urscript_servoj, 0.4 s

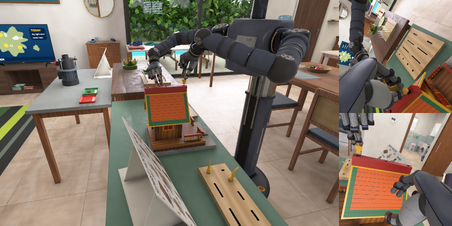R joints 65 72 -79 103 135 -36 -43, 506 -218 289, -3 50 -87, 67 65 35, 38, tips 15 20 124, 24 73 126, 6 73 125, -10 40 66, -22 39 60. L joints 79 28 -72 104 99 -65 -49, 461 -41 362, 26 -16 -95, 44 90 -3, 1, tips 15 -38 124, 24 -51 125, 5 -56 125, -10 -43 56, -22 -42 51. Torso joints 765. Base. Camera 1028 725 632, -47 -76 -44, -85 52 1
servoj([1.1374, 1.2528, -1.3819, 1.7931, 2.3494, -0.6225, -0.7480]) # right
rq_move(153) # right
set_thumb([0.015, 0.020, 0.124]) # right
set_index([0.024, 0.073, 0.126]) # right
set_middle([0.006, 0.073, 0.125]) # right
set_ring([-0.010, 0.040, 0.066]) # right
set_little([-0.022, 0.039, 0.060]) # right
servoj([1.3743, 0.4814, -1.2538, 1.8141, 1.7210, -1.1410, -0.8561]) # left
rq_move(252) # left
set_thumb([0.015, -0.038, 0.124]) # left
set_index([0.024, -0.051, 0.125]) # left
set_middle([0.005, -0.056, 0.125]) # left
set_ring([-0.010, -0.043, 0.056]) # left
set_little([-0.022, -0.042, 0.051]) # left
set_torso([0.765])
set_base([0.000, 0.000, 0.0000])

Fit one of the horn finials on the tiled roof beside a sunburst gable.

rq_move(154) # right
set_thumb([0.014, 0.019, 0.124]) # right
set_ring([-0.010, 0.041, 0.066]) # right
set_little([-0.021, 0.039, 0.060]) # right
servoj([1.3537, 0.4854, -1.2457, 1.8083, 1.7369, -1.1410, -0.9242]) # left
rq_move(255) # left
set_thumb([0.015, -0.050, 0.120]) # left
set_index([0.022, -0.046, 0.123]) # left
set_middle([0.005, -0.047, 0.121]) # left
set_ring([-0.010, -0.042, 0.056]) # left
